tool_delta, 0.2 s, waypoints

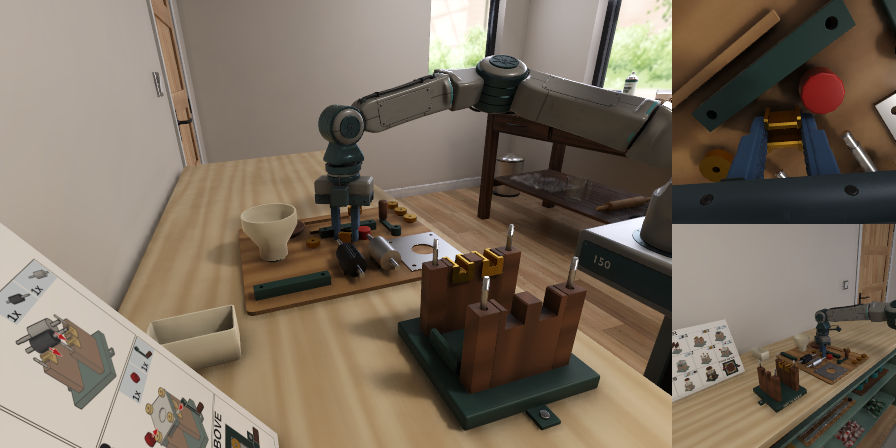R 4 316 694, 0 100 0, 96 0 -27, 26. Base. Camera 342, -2 39 92, 100 6 0

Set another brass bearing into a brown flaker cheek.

R490507468500500502489
